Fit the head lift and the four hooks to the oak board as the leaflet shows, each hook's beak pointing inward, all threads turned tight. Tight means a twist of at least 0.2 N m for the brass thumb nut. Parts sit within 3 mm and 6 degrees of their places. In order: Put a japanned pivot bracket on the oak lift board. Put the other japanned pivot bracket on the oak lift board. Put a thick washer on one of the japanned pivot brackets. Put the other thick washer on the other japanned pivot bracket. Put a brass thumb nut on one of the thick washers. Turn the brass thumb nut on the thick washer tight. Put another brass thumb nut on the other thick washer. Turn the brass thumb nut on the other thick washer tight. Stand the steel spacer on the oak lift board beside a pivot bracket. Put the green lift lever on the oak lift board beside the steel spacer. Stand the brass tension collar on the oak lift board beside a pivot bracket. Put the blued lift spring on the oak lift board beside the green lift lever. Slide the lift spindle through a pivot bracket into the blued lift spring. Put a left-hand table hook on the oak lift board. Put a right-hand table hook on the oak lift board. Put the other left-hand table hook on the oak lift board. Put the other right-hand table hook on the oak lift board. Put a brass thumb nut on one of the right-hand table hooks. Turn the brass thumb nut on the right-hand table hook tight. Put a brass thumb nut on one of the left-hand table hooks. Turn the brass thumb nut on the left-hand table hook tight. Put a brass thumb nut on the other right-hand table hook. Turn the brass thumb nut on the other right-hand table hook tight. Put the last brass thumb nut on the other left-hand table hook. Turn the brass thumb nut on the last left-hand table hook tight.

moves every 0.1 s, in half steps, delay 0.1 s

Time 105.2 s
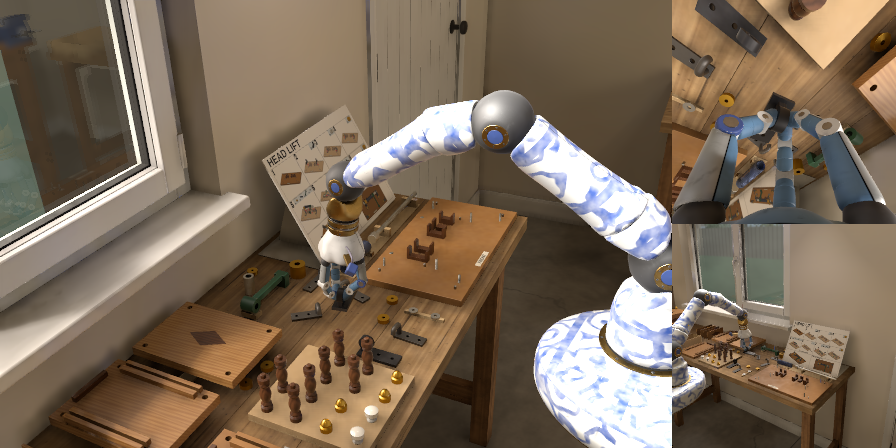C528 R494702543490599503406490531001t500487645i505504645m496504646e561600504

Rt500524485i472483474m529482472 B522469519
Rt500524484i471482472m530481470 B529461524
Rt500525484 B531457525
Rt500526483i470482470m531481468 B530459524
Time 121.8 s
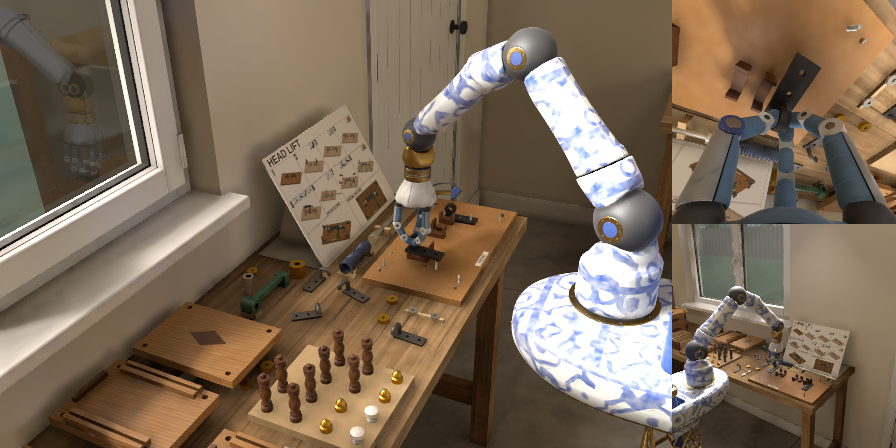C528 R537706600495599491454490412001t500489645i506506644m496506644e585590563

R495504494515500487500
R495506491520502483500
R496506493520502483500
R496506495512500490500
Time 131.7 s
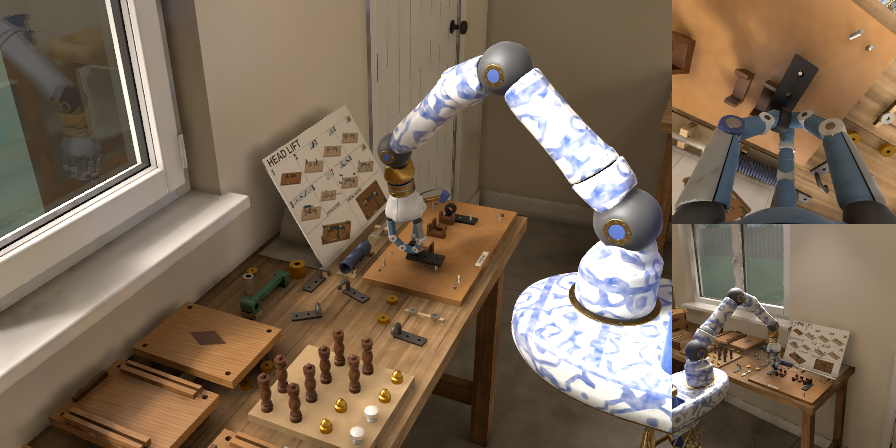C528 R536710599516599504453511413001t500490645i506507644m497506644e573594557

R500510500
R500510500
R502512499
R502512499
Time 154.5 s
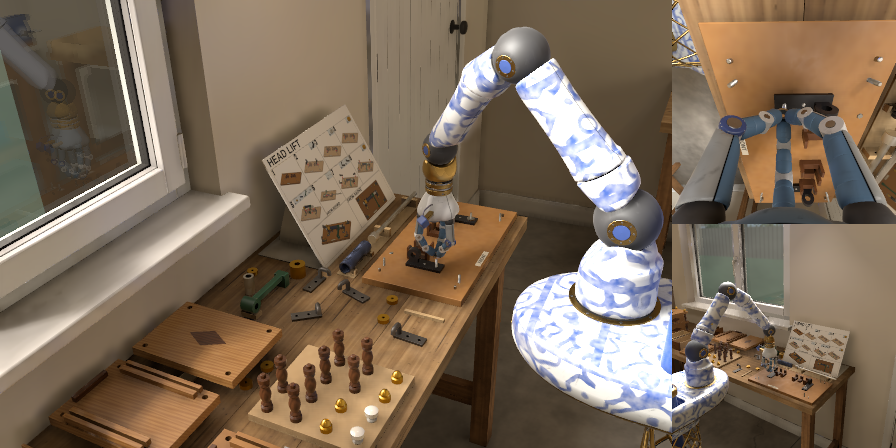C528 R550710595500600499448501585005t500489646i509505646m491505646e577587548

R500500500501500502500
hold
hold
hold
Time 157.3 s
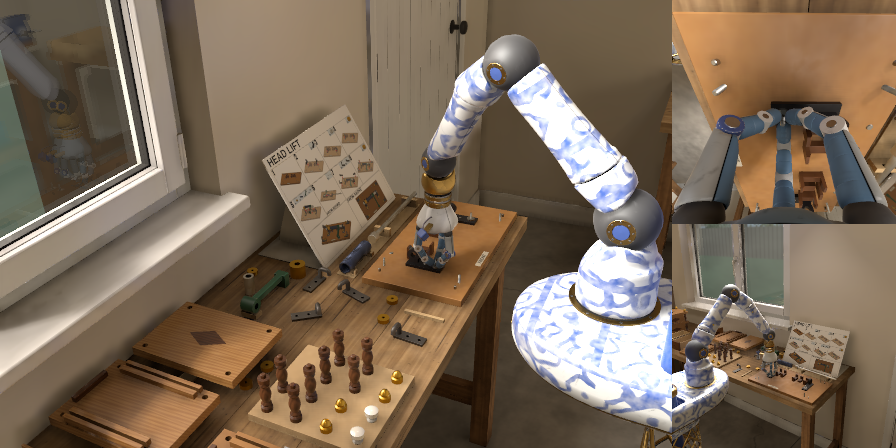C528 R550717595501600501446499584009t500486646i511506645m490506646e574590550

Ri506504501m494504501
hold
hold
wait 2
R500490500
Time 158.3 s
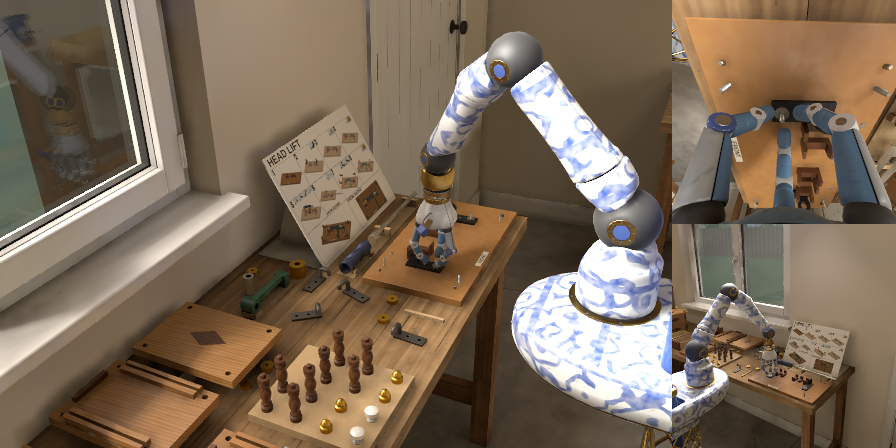C528 R549713594500600501443499582026t500479646i518510647m482511647e575588548

R429486431499442498500
R418496420500434500500
R416504419500432500500
R431512430498444501500
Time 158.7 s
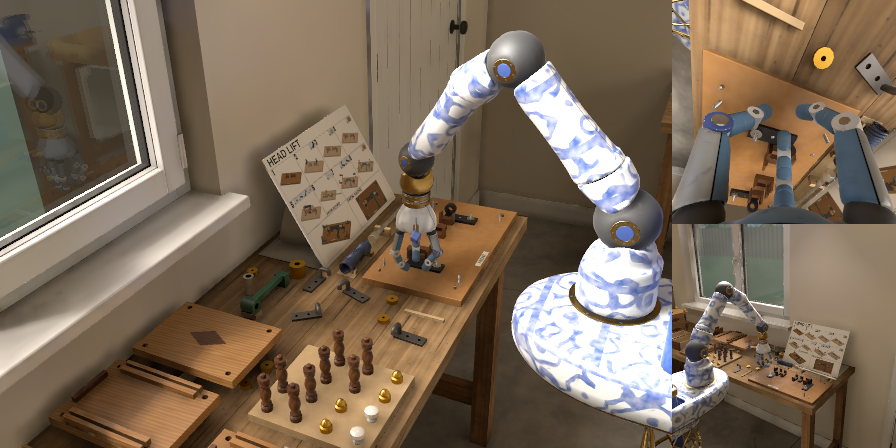C528 R534710580501600501415500553032t500476646i521512647m479512647e573586541

R449520449498458501500
R473520473498476501500
R488518489498490501500
hold
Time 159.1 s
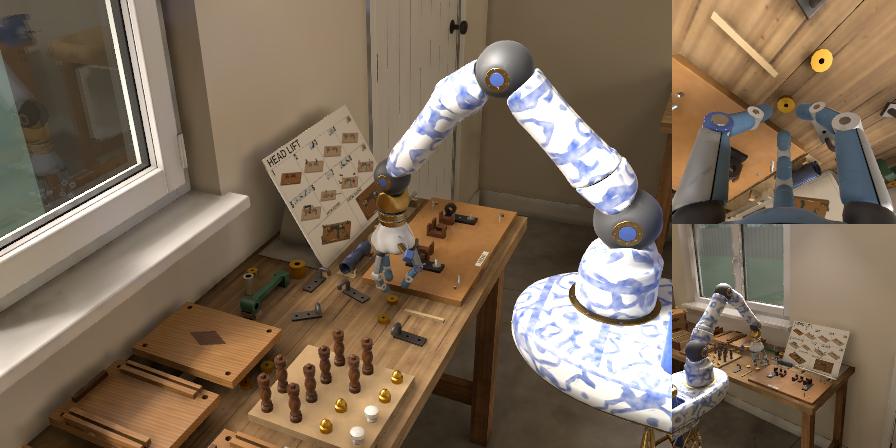C528 R523713569501600501403500524033t500476646i521512647m478512647e568590539

R500502500
hold
hold
R501508502
R501516502
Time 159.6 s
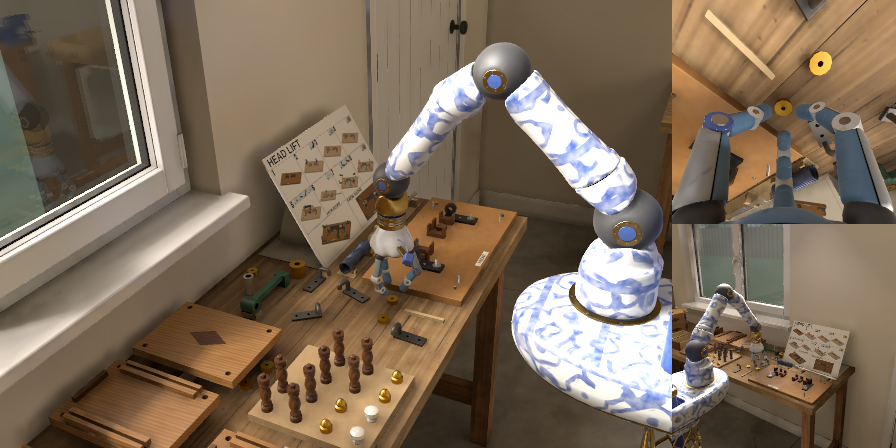C528 R522715568500600500402500522033t500476646i521512647m478512647e568590539

R500526503
R500534503
R500530500
R500520500
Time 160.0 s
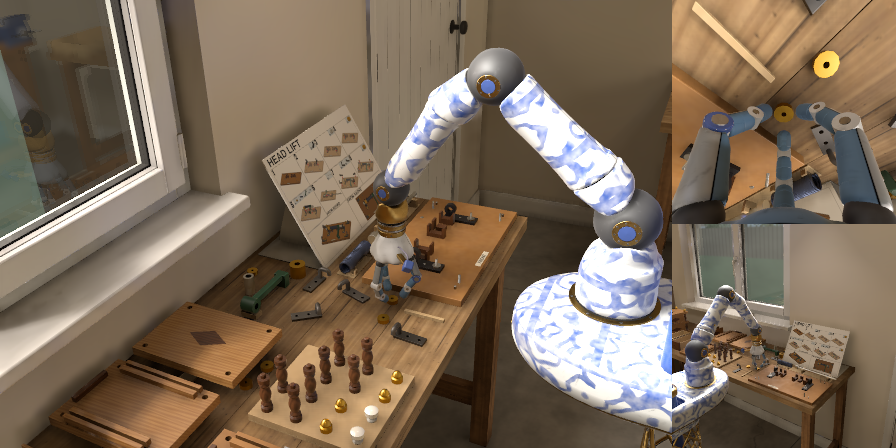C528 R523721569500600500402500522033t500476646i521512647m478512647e565594541

hold
hold
hold
Rt500505500i495497500m505497500
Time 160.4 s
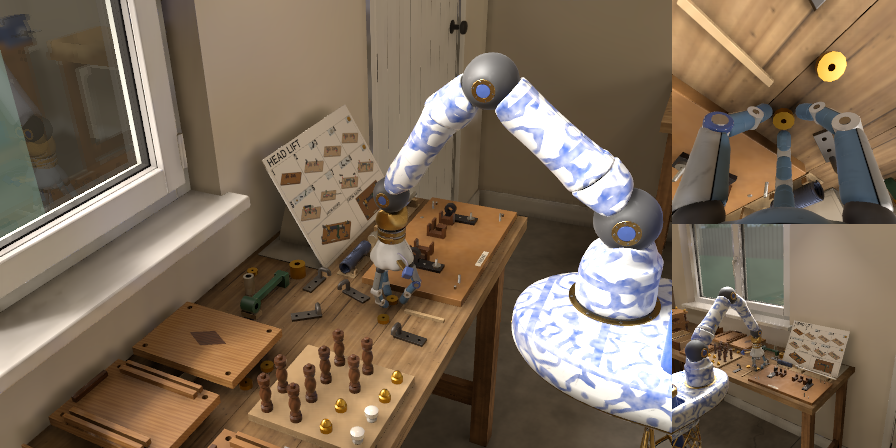C528 R523723569500600500402500522033t500476646i521512647m478512647e564595542

R500500500t500510500i491495500m509495500
Rt500504499i495497498m505497498
Rt500508497i490494495m511494495
Rt500511494i485491491m515491491
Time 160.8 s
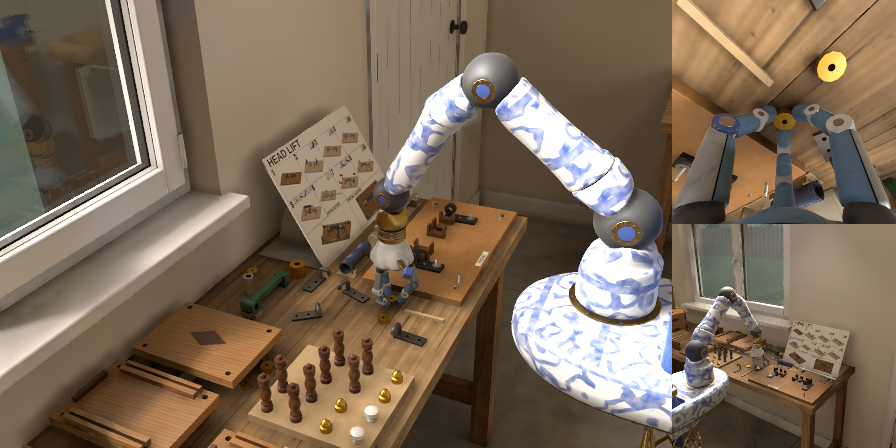C528 R522723569500600500402500522022t500481647i516510647m483509647e564595542

Rt500512494
hold
Ri485491492
Rm514493492
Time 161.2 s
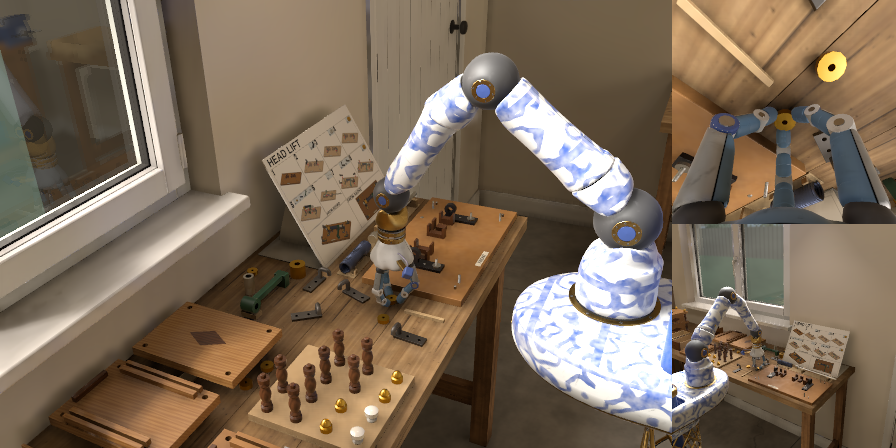C528 R522723569500600500402500522019t500483645i515510646m485508646e564595542

Ri485490491
hold
R500494500
R500486500
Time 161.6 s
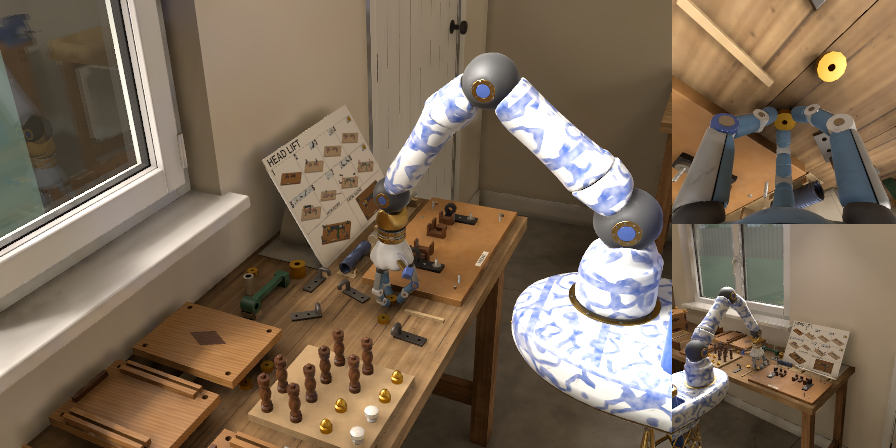C528 R522723569500600500402500522019t500483645i516509646m485508645e564595542

R504470502500502500500
R506448508500506500500m514494493
R515432521500512500500
R526426538500522500500
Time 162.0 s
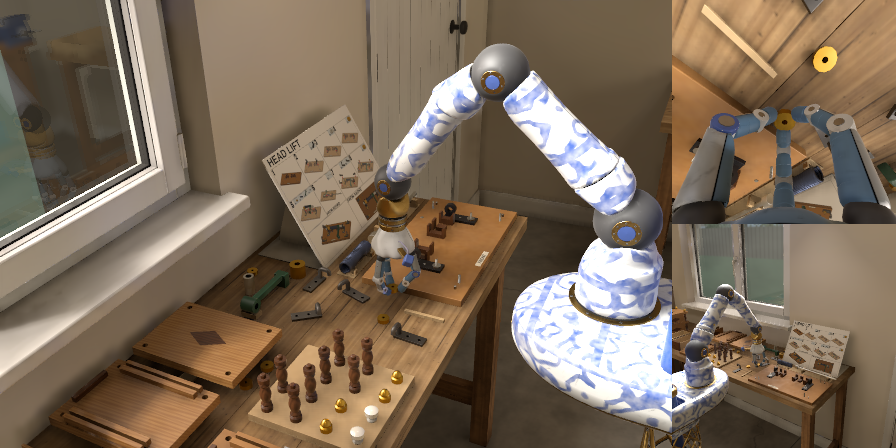C528 R523715570500600500403500525019t500483645i516509646m485508645e567591540

R542438559499536498500
R558458579499548498500
R567478595500558500500
R572492601502562499500
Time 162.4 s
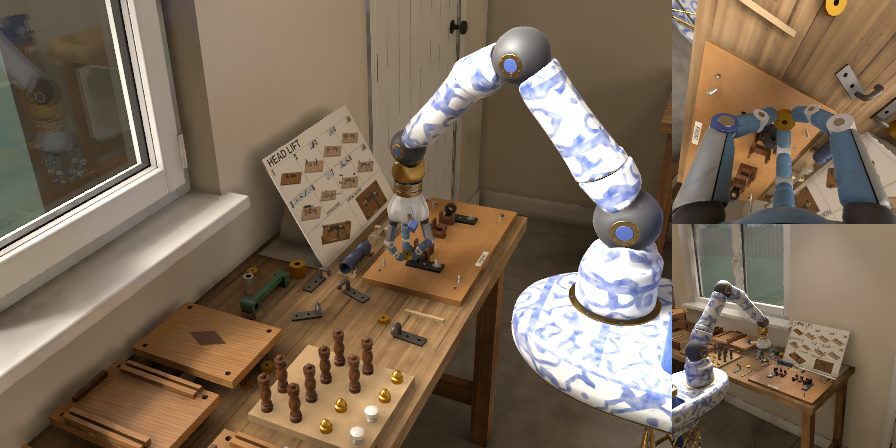C528 R532703582500600500412500548019t500483645i516509646m485508645e576585542

R575498605502564499500
R576500606500566500500e502516540
R576498606500566500500
R575498605502564499500
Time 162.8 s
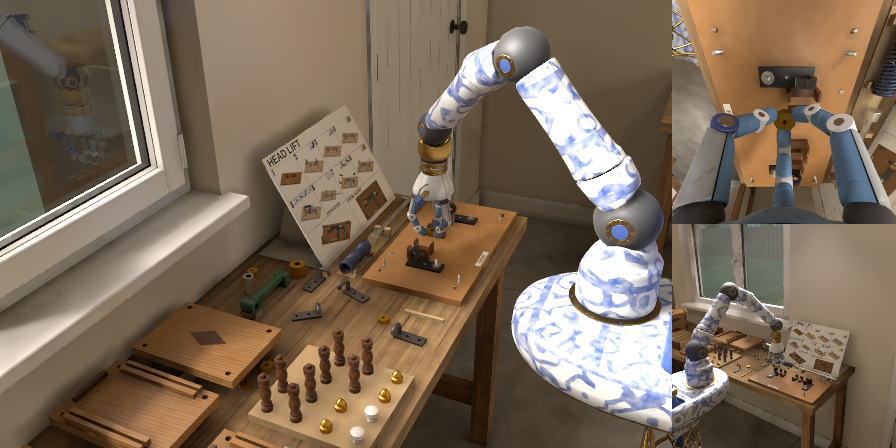C528 R550702608500600500451500587019t500483645i516509646m485508645e578587550

R576500606502564499500
R577500605500564500500
R576502603501564502500
R571506600503562500500
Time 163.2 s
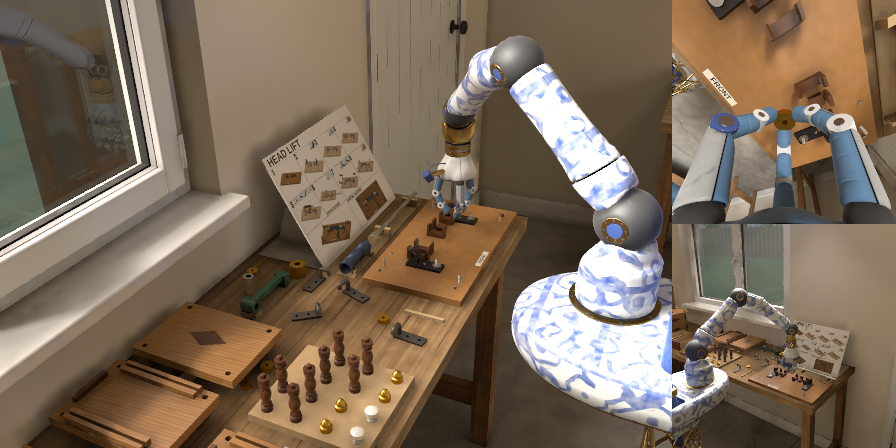C528 R565702628500600499493501600019t500483645i516509646m485508645e579594563

R563514588502554499500
R548526567502540499500
R530530542503526500500
R515526521503512500500
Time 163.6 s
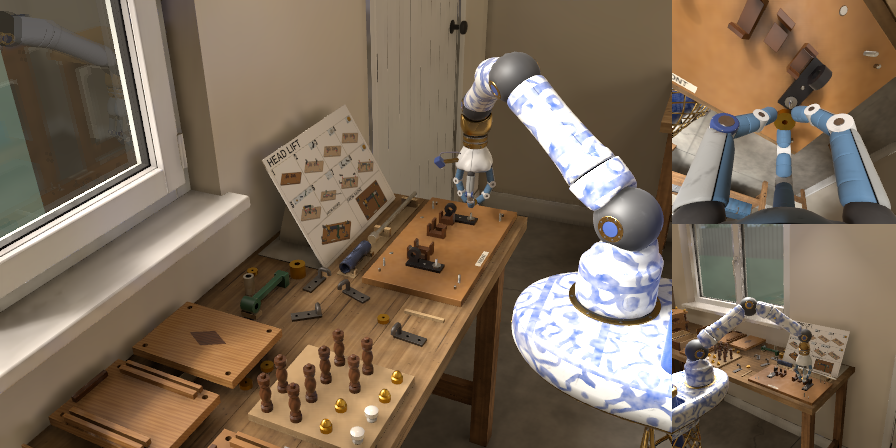C528 R580707648501600499535500594019t500483645i516509646m485508645e582604576

R505516506
R500506500i485490491m514495493
R499502498500500500500
hold
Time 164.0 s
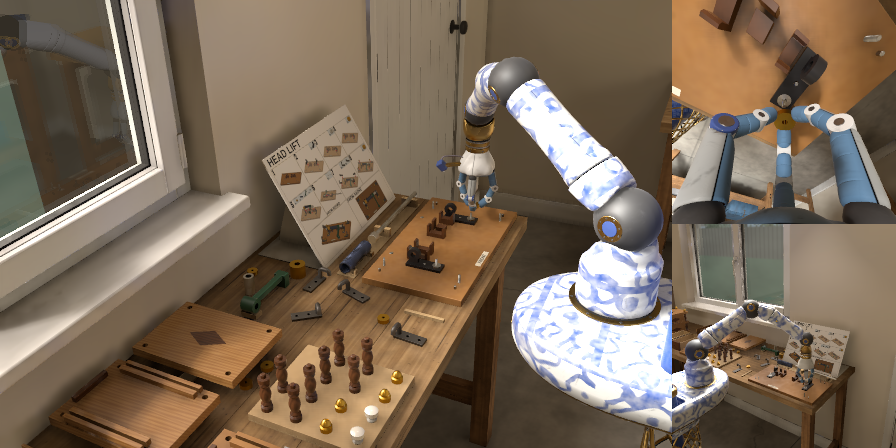C528 R581710650500600500538500592019t500483645i516509646m485509645e582608579

hold
hold
R497502500
R494504500
R492506499
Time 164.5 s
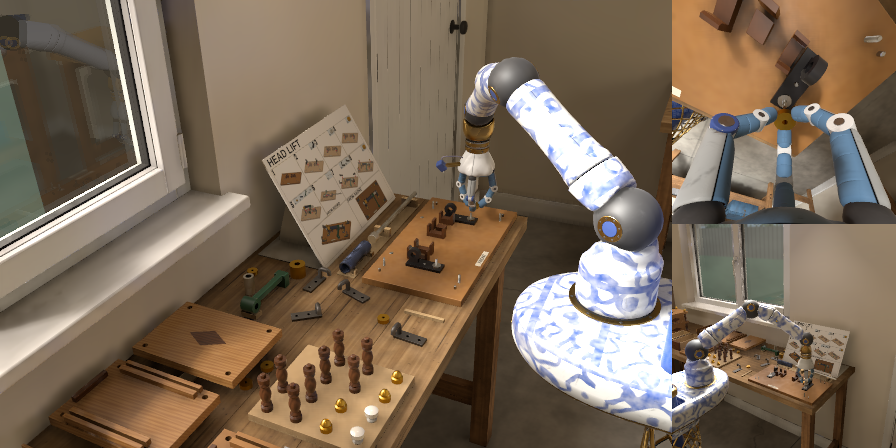C528 R581710650500600500538500592019t500483645i516509646m485509645e582608579

R493508498
R496508498
R497510500
R497510500
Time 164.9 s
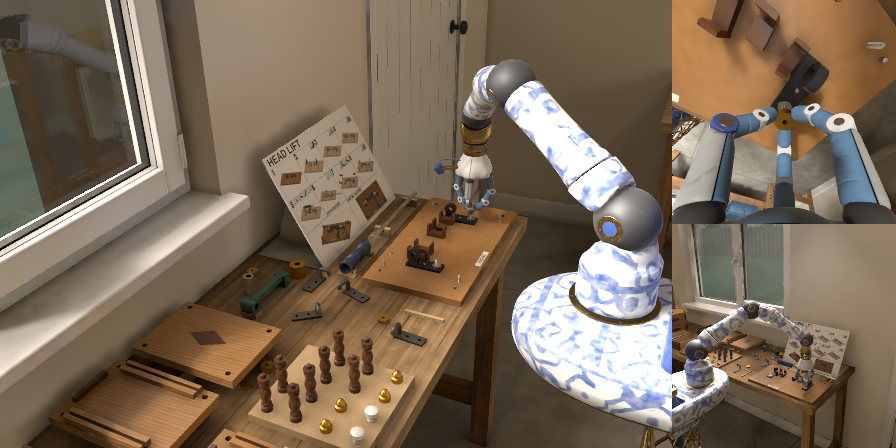C528 R579712650501600500538500592019t500483645i516509646m485509645e581609579

R499510498
R500510500t501511495i484491491m513494494
R500512500
R500512500
